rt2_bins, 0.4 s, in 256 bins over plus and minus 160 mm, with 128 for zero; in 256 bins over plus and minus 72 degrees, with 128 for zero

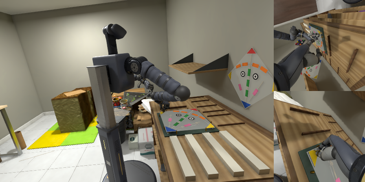R 346 -224 894, 11 7 -99, 98 -19 10, 0, tips 15 41 124, 16 55 125, 7 44 72, -10 40 65, -21 40 58. L 528 -21 1025, 55 -71 -45, 84 49 24, 0, tips 33 -78 95, 27 -143 97, 5 -41 64, -10 -37 61, -22 -37 55. Base. Camera -640 -823 1427, 71 65 -27, 65 -76 -11

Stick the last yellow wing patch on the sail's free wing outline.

0 128 128 129 128 125 129 255 128 128 128 128 128 128 128 128 128 128 128 128 128 128 128 128 128 128 128 128 128 255 128 128 128 128 128 128 128 128 128 128 128 128 128 128 128 128 128 128
